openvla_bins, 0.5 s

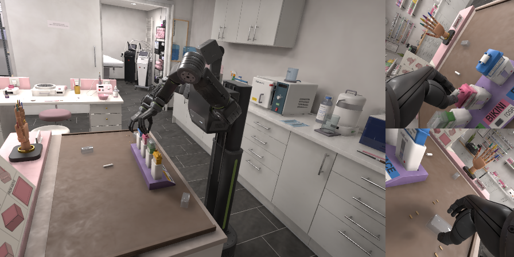R -352 9 1422, -10 93 35, -74 17 -65, 47, tips 12 10 104, 17 69 105, 3 69 105, -10 70 102, -23 71 92. L -235 13 1123, 0 99 16, 94 -5 34, 7, tips 13 -28 105, 17 -47 106, 3 -46 106, -11 -40 102, -23 -42 92. Base. Camera 1452, 10 -93 -35

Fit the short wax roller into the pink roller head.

128 128 128 128 128 128 148 128 128 128 128 128 128 128 128 128 128 128 128 128 128 128 127 128 131 137 127 133 0 128 128 128 128 128 128 128 128 128 128 128 128 128 128 128 128 128 128
